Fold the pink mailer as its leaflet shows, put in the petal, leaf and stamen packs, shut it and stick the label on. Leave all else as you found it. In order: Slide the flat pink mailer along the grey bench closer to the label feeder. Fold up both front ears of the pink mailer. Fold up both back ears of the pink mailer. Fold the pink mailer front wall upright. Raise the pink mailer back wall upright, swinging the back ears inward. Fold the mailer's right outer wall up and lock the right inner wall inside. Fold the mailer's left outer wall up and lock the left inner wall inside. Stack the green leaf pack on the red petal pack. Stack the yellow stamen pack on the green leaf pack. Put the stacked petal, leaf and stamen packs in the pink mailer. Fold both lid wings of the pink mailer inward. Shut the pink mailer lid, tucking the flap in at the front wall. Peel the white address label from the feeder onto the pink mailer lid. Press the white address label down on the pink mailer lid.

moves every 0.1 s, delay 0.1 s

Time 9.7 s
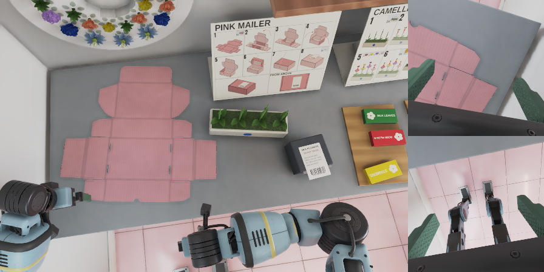C574 R498723233500600499599500517110e575668241 L397713259499600500402499482110e389686188

hold
R500504499499500500500e500511498 L500506499499500500500
R500514497498500500500e500531495 L500517498498500500500e495511500
R501523497e499549493 L501527497498500499500e490520500
R501525499500500500500e498554493 L501526498e487523501
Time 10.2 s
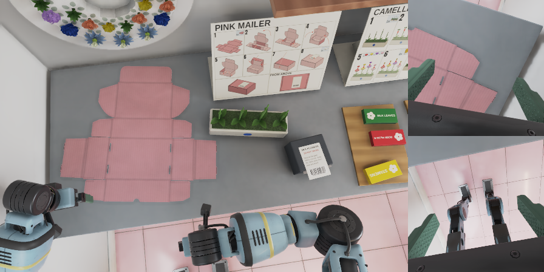C574 R499728232501600497599500517110e575674239 L398719258499600497402499482110e388688188

R500524501e497552492 L499523500e486522502
R499520502e496547493 L499518502e487520503
R500516503502501500500e494543493 L500513503501500500500e488518504
R498503498499500500500e501497500 L498499502501500500500
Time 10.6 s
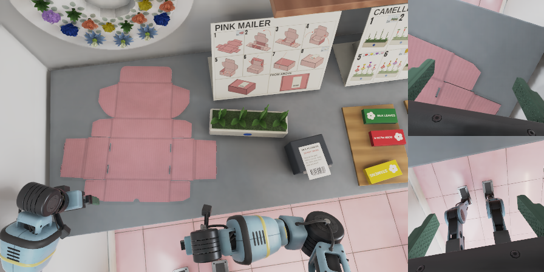C574 R499734234500600501599500517110e574696236 L398727258500600497402499482110e383698188

hold
hold
hold
L500501499
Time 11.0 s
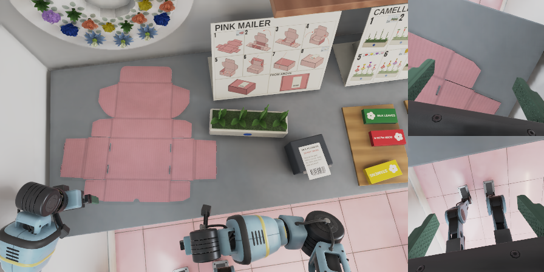C574 R498737232500600497598500517110e574695236 L398728258500600498402499482110e383698188

hold
B500497503
B499491508
B498485514
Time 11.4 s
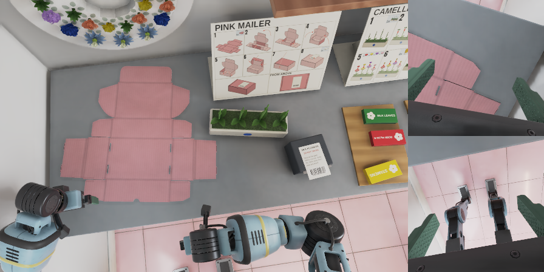C574 R499737232501600497598500518110e574695236 L398728258500600498402499482110e383697188

R502500500 L502500500 B498479520
B498474524
B498470528
B498467530
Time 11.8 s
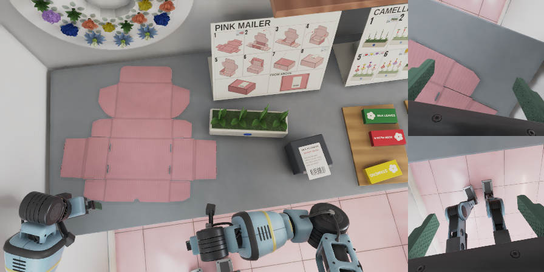C574 R504737233501600497597500524110e578695241 L401728252500600498403500476110e391697182

B498466532
B498466532
B498467531
B498469529
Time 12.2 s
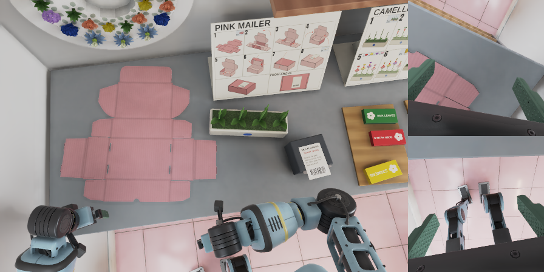C574 R512737235501600497594500534110e584695251 L408728244500600498406499466110e404698173

B498472527
B498476523
B498480518
B499486513
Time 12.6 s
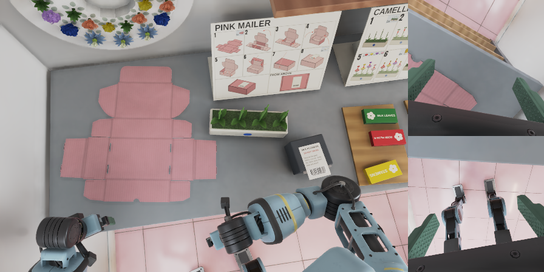C574 R517737237501600497591500541110e589695259 L413728238500600498409499459110e415698167

B500493507
hold
hold
hold
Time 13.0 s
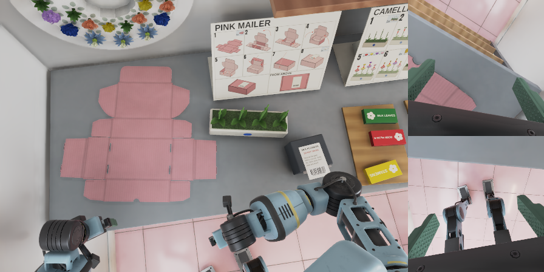C574 R518737238501600497590500543110e590695262 L414728237500600498410499457110e419698165

hold
hold
hold
hold
R489497509500494500460e490486512 L500499507500508500460e494493504
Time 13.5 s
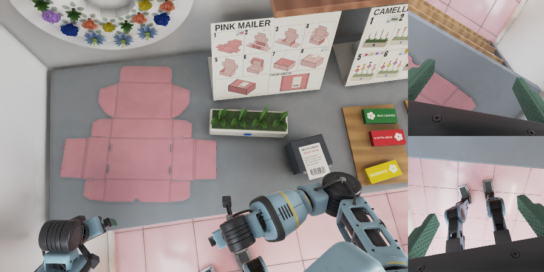C574 R518737238501600497590500543110e590695262 L414728237500600498410499457110e419698166

R477494519500487500460e480477518 L500498514500516500460e488484509
R467491527500481500460e473477515 L498497519500522500460e483476512
R462490531500478500460 L499498522501527499460e483473515
R460488533501477501460 L499497523501528499460e490478519
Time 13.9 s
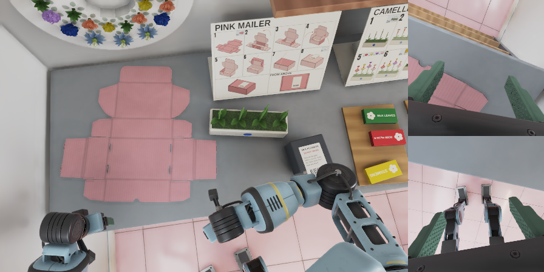C574 R510735245502600497582500558082e582688268 L414727243500600497403499477079e414691169

R459488534501477501460 L499496524501528500460
R460489534501477500460 L500496524501528500460
R460489534500476501462 L500496524501529500465
R459489533500476501500 L499496524501529500500
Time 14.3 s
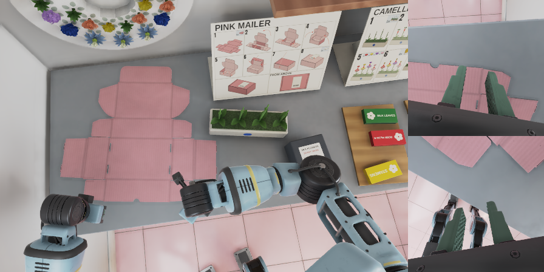C574 R492729261502600499557500582024e567678271 L414726253500600498402500520021e412684178

R459489533501477501500 L499497524501528500500
R461489532501478501500 L499497522500527500500
R464490530501479501500 L499497521500525500500
R467492527501481501500 L499496523501526500500
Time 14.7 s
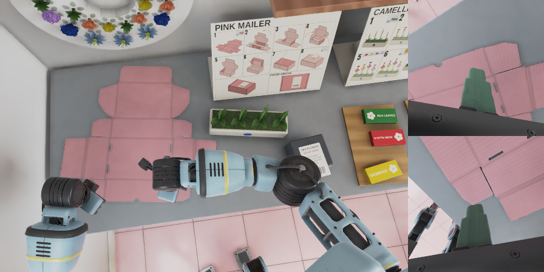C574 R474724276501600499525501597000e551669268 L413724263500600498420501559000e415679188

R472493523500484500500 L499496523501527500500
R482495515500490500500 L500496524501528500500
R493499505501496500500 L500497524501529500500
R499501501 L500497524501529500500
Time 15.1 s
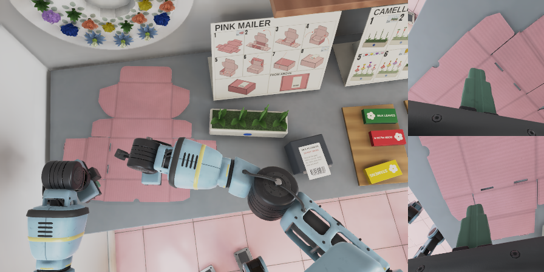C574 R463721285501600499502501600000e535660260 L413723273500600499450501587000e419673197

L499496524501528500500
L499496521501525500500
L499497517500521500500
L499499511500513501500
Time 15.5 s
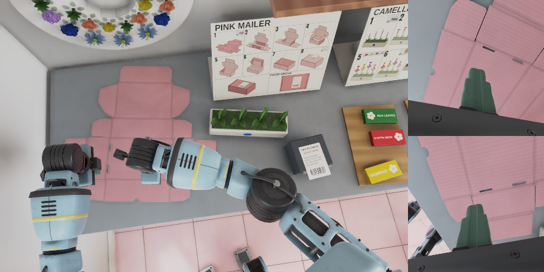C574 R463721286500600500502500600000e535660260 L413721284500600500489500599000e425666208

L500499505501505501500
L500500500
L500500499500500500500
L500501500
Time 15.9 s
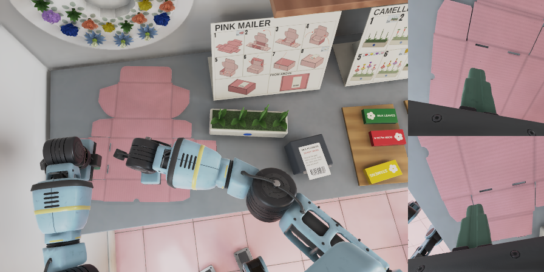C574 R463721286500600500502500600000e535660260 L413721286500600500501500600000e428664211

R500507500e502511502 L501508500499500499500e500508501
R501517499499500500500e502531503 L501519499e497526500
R501525499e502546504 L501527498e494540499
R499521501e502546503 L499521500500500500500e493540499
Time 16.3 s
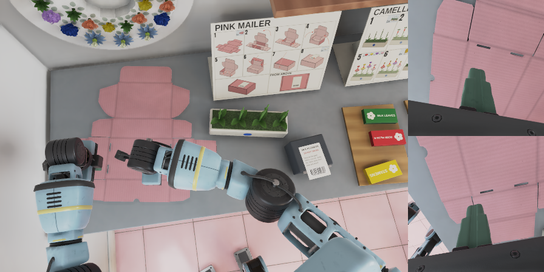C574 R463725285501600499501501600000e535667260 L413726286501600499502501600000e428669211

R499514502e500541502 L499514501e493535500
R500506503501501501500e499533501 L499506502501500501500e494528500
R499498503502501501500e498519498 L499497502502500501500e497514500
R499496501e498505496 L499495502
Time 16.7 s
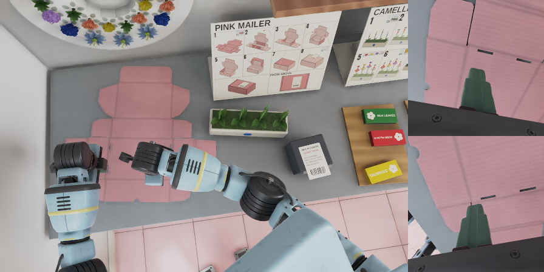C574 R463733285500600499502501600000e535685261 L413733286500600499502501600000e425685211

hold
hold
hold
R500513501 L500513501
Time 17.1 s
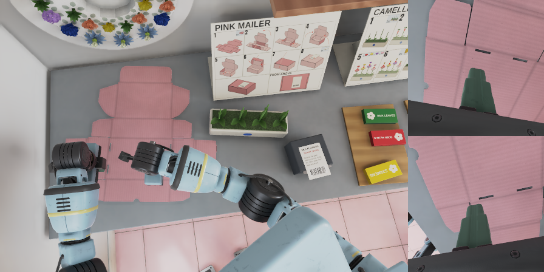C574 R463732286500600500502500600000e535686260 L413732287500600500502500600000e425685211

R500527502 L500526501
R499537502 L500536502
R499538503 L500538504
R500534502 L501533503
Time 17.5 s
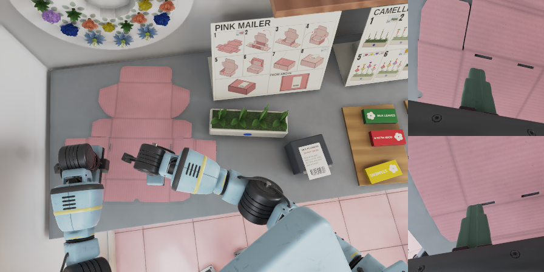C574 R462742286500600500502500600000e534689258 L412742287500600500502500600000e428687212

R500526502 L501525501
R500518501 L500517501
R501513499500499500500 L501513499
R505507491 L506508491500499500500
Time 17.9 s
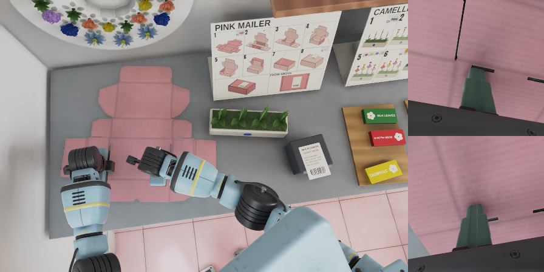C574 R463754287500600500502500600000e532690255 L413753288500600500502500600000e432688214

R512507483499498500500 L512508480499498499500
R516507479 L516508473499498499500
R518507478499498499500 L517508471498497499500
R518507478499498499500 L516508472498497499500
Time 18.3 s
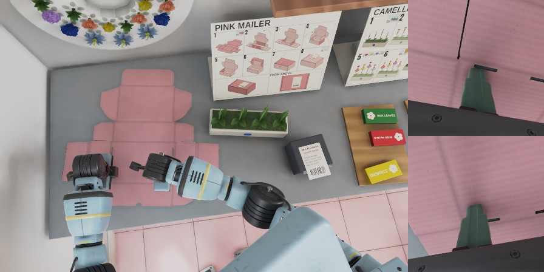C574 R466754282499600501499499600000e539697256 L416753282499600501500499600000e428696205

R518506478499498499500 L516507472
R518506478499498499500 L516507471498498499500
R518506478499498499500 L516507471498497499500
R517506478499498499500 L516507472
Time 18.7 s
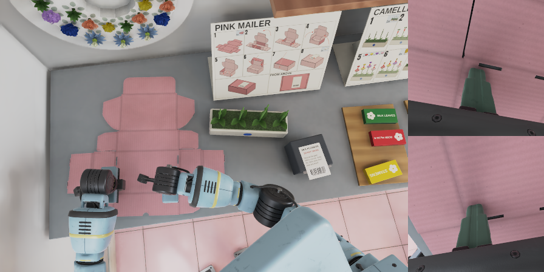C574 R472754273499600501496499600000e548705255 L423753272499600501496499600000e424704194

R517506479e518513498 L516507472499498499500
R517506479499498499500 L516507472499497499500
R518506478499498499500 L516507472
R517506478499498499500 L517507472498498499500
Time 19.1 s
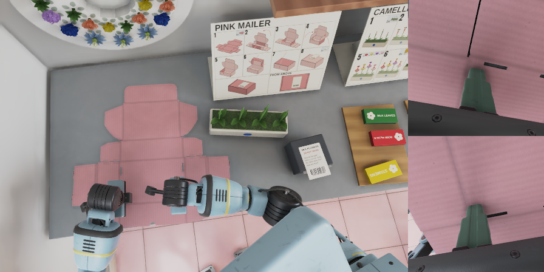C574 R479754264499600500492500600000e555711255 L429753261499600501493499600000e423709185

R518506478499498499500 L516507472498498499500
R517505478500498499500 L516507473499498499500
R516505480500498499500 L515507474498498499500
R511505486 L511507482
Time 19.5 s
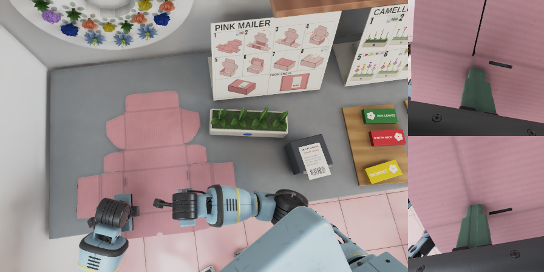C574 R485754255499600501489499599000e561715252 L435753251499600502490498599000e422713176

hold
hold
L502506496499499499500
hold
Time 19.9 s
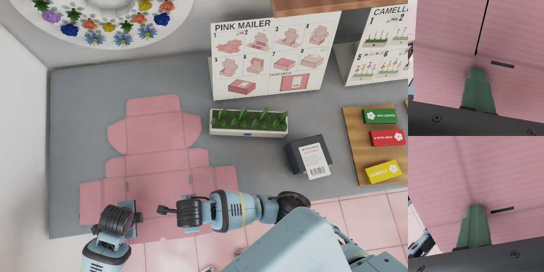C574 R487754252499600501488499599000e563717251 L438753247499600501489499599000e422714173

hold
R502495499e501495508 L500494498e491492502
R504486499499500499500e501488516 L497483497e480481504
R515479500500500498500e507485521 L479478494499500502500e474475497
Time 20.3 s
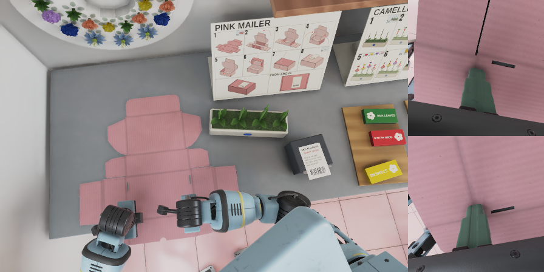C574 R488754252500600500488500599000e563716253 L438753246500600500488500599000e420713173

R529482497500500495500e516485523 L463484487499500505500e476478488
R539489495501500493500e522485524 L455490483499500507500
R541494495501500492500e524485522 L455494483499500507500
R537496496500500493500e521486519 L461497485499500506500
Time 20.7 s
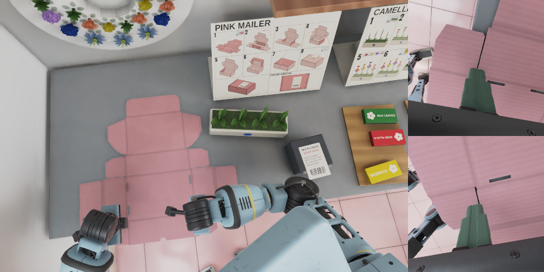C574 R498746251506600501488499599000e569710263 L424745242493600499488500599000e410704169

R527497497500500495500e515488514 L470498489499500504500
R514499498e508493508 L483499494
L494500498500500501500
R501501500 L500501500
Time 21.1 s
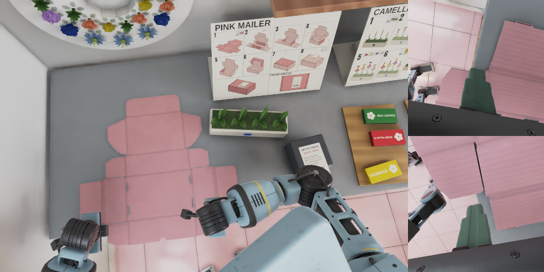C574 R510745249513599502489499599000e576705269 L411743237487599498488500599000e405699163

hold
hold
R500500500
R501504500 L500504499
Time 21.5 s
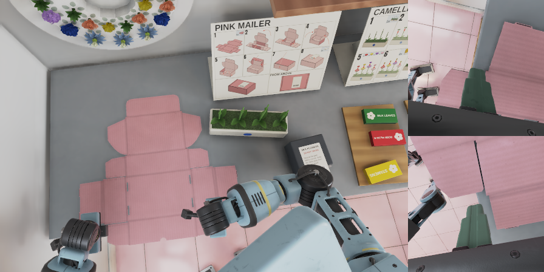C574 R511745250513599502489500599000e576705269 L411744237486599498488500599000e405699163

R502511499e503495504 L498511499
R503516499e504491508 L497516499
R504516499e504490508 L498517499
R503516499e503495504 L499517499
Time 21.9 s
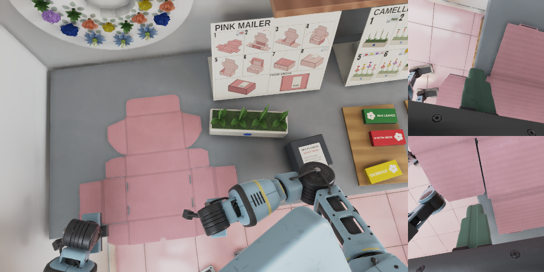C574 R512750249514599502489500599000e577703271 L410749237486599498488501599000e406700162

R500516499e501500500 L501516499
R496512499 L505512500
R490505499 L510506501
R487500499500499498500 L512500502500501502500
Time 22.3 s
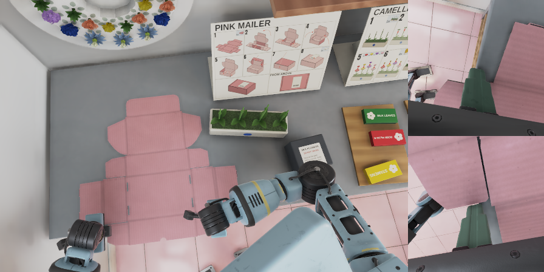C574 R512754249514599502489499599000e577702271 L411753236485599498488500599000e407702161

R489493499500499495500e479489504 L509493501499501505500
R490487499500499492500e472480508 L509487502499501508500
R490484498501500488500e464476505 L511485502498501512500
R490485497502500485500e460477500 L513487502498501514500
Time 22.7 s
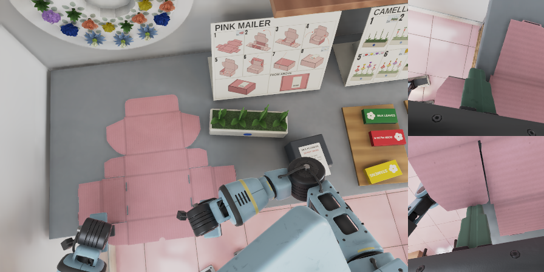C574 R510751249528596503488500599000e569697273 L411749236472596496488500599000e407702163

R488485498502499485500e459477497 L514488503498501515500
R491493498501499495500e479480502 L512497502499501504500
R496508499498500514500e514486513 L506511501502501486500
R502515499496500524500e539497517 L500518501503501476500
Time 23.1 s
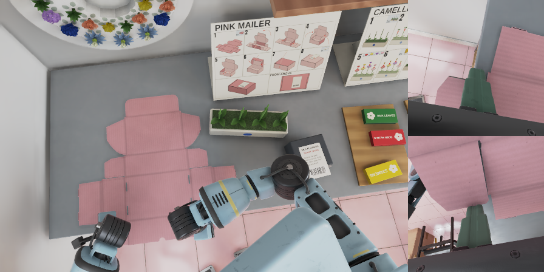C574 R509747249542590505489500599000e555688273 L413745236458590494488501599000e409702169

R506512500497499523500e545503514 L497515500503501477500
R507508500498500519500 L495511500503500481500
R504510499498500516500 L495511500502499484500
R498510499498500513500 L501510500502500487500
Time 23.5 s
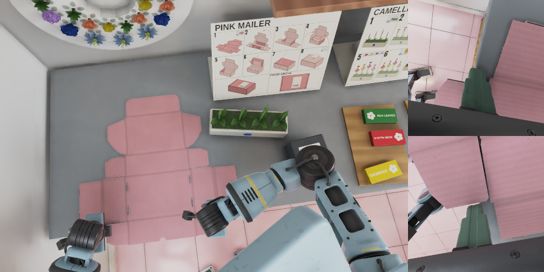C574 R512753249513599502489500599000e572688279 L410752236487599498488500599000e407701162

R493505499498500509500 L507504501501500491500
R491496499499500506500 L509496500500500494500
R491487499 L509487501
R486478499 L513480502
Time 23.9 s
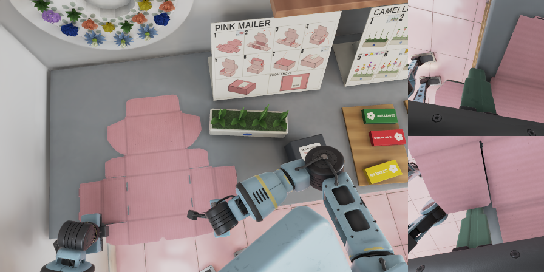C574 R510753249501600500488500599000e579690279 L412752237499600499488501599000e407702160

R482476498 L518478502
R477478497 L523480503
R474482497 L526484503
R473488497 L526489503e499496509
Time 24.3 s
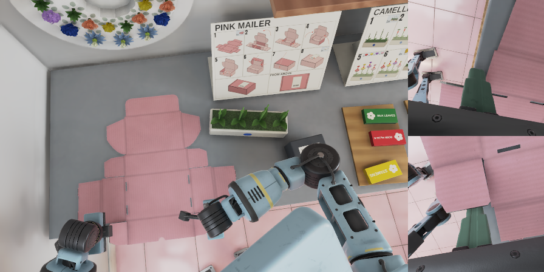C574 R503743248500600500488500599000e574686280 L419742237499600499488501599000e406700163

R472494497 L528494503e499496510
R477508497 L524502502
R488525498 L515509502
R497529499 L513511502
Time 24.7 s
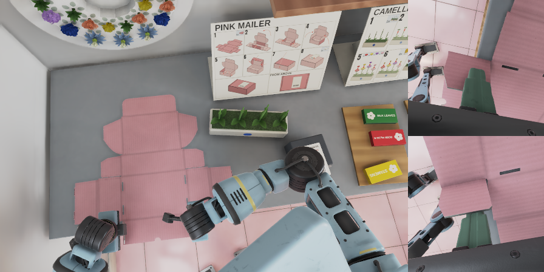C574 R493744247500600500488500599000e564685278 L430741238500600499488501599000e407700167

R501525500 L521511502
R499510500 L525512503
L522517503
R500498500 L516519502
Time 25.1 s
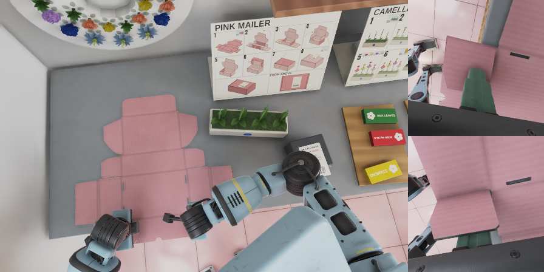C574 R492752247500600500488500599000e563690276 L438747240500600499488501599000e410704169

R499491500e499493503 L509515501
R493492499e492493501 L503510500
R482500497 L501506500
R478509497 L500507500
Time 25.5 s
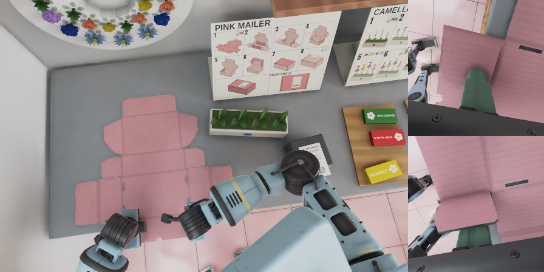C574 R490749246500600500488500599000e562688276 L442751240499600500488500599000e413707170

R482513498
R489512499
R495507500
R502496501 L496499499
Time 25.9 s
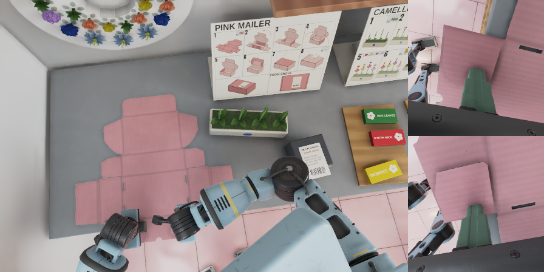C574 R484753246500600500488500599000e555690272 L442751240500600500488500599000e413707170

R510483503 L488484498
R516476504 L480475498
R518478503 L479478498
R522483502 L473485497
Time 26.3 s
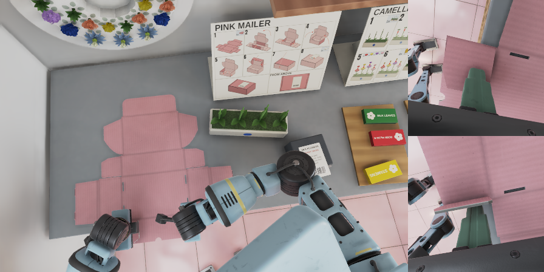C574 R489746247500600500488500599000e559687275 L436744239500600500488500599000e410704169

R529485504 L464487496500500500500
R532490505e529492511 L463491496
R529496504 L469497496
R519500502 L479500497
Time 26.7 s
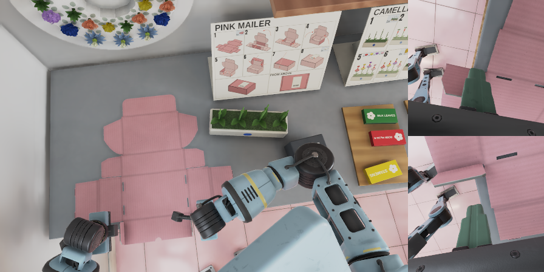C574 R501740248500600500488500599000e570684280 L421739238500600500488500599000e405698165

L490501499
R501501500
hold
hold
R499501514500500499500 L497501510500500501500
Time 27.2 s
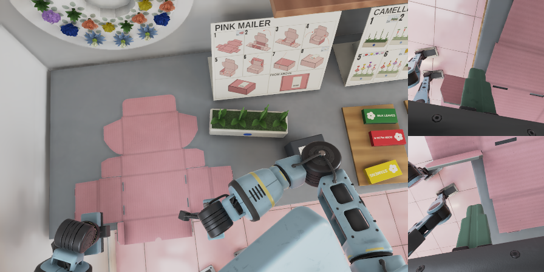C574 R505741248500600500488500599000e574684281 L417740237500600499488501599000e404696163

R498503530500500497500 L493502522500500502500
R497504543500500496500 L489503533500500503500
R496505550501500496500 L487504540500500503500
R496505553501500496500 L486504543500500504500
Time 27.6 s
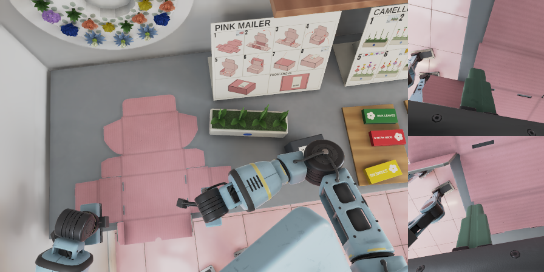C574 R504742260504600500488500599000e575682282 L415740246498600499488500599000e406697171

R496505553501500496500 L486504543500500504500
R496505553501500496500 L486504544500500504500
R496505552501500496500e486491501 L486504544500500504500
R496504543501500496500 L486504542500501504500
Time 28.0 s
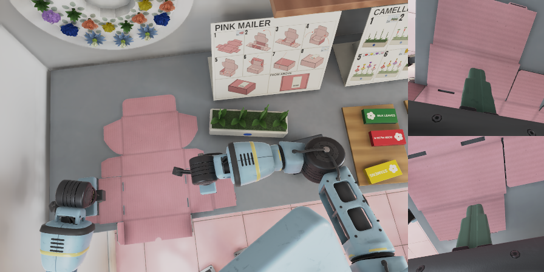C574 R502744283510600501488500599000e573679283 L408742265493600498488501599000e412694189

R497503534500500497500 L486503541500501504500
R498502519 L488503535500500504500
R500500506501500500500 L491502527
L494501516501500502500
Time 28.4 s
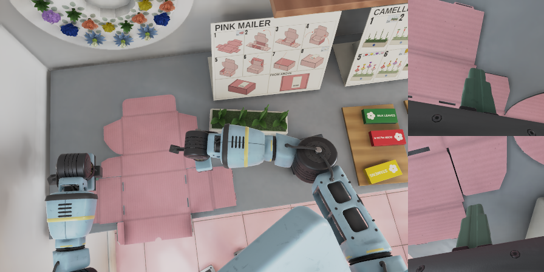C574 R501745299514599501489501599000e568677282 L403744282488599497489501599000e422686208

hold
hold
hold
R501508501 L499507500
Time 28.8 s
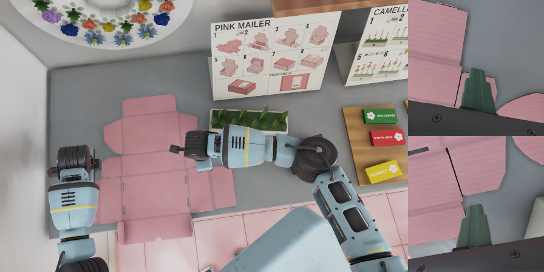C574 R501745298514599502488500599000e568677282 L401744286486599498489500599000e426683212

R502515501 L498514500
R503517500 L497518499
R502516501 L497517499
R501516501 L500516500
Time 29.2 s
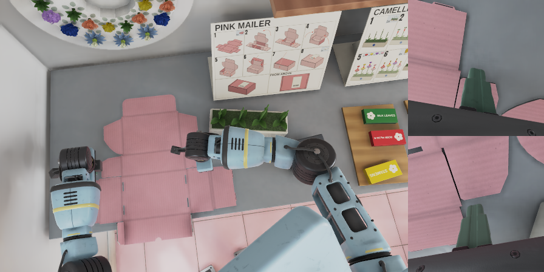C574 R502750299514599502488500599000e568679282 L400749286486599498489500599000e427684213

R498515500 L502514501
R493509499 L507509501
R488506499500500500500 L512504501
R487500498500500497500 L511498502499500503500
